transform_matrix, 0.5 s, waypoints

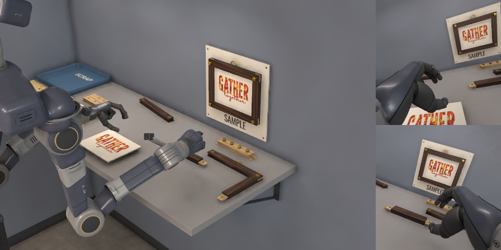R 585 -170 1036, 48 45 -75, 84 1 54, 44, tips 15 17 124, 23 76 125, 6 77 125, -10 41 66, -22 39 59. L 518 137 1050, 57 -33 -75, -82 -24 -52, 44, tips 15 -17 125, 24 -76 125, 7 -76 125, -10 -40 66, -21 -39 59. Base. Camera -514 -1364 1964, 60 65 -46, 73 -69 -3
right matrix: -0.250 0.839 0.483 0.585 0.894 0.009 0.448 -0.170 0.371 0.544 -0.752 1.036; gripper: 0.044; thumb: 0.015 0.017 0.124; index: 0.023 0.076 0.125; middle: 0.006 0.077 0.125; ring: -0.010 0.041 0.066; little: -0.022 0.039 0.059
left matrix: 0.009 -0.823 0.568 0.518 -0.913 -0.239 -0.332 0.137 0.409 -0.516 -0.753 1.050; gripper: 0.044; thumb: 0.015 -0.017 0.125; index: 0.024 -0.076 0.125; middle: 0.007 -0.076 0.125; ring: -0.010 -0.040 0.066; little: -0.021 -0.039 0.059
base: 0.000 0.000 0.000

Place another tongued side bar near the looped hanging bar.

right matrix: -0.017 1.000 -0.006 0.664 0.928 0.018 0.372 -0.058 0.372 0.000 -0.928 0.983; little: -0.021 0.039 0.059
left matrix: -0.047 -0.820 0.570 0.517 -0.912 -0.197 -0.359 0.148 0.407 -0.537 -0.739 1.049; thumb: 0.015 -0.017 0.124; little: -0.022 -0.039 0.058
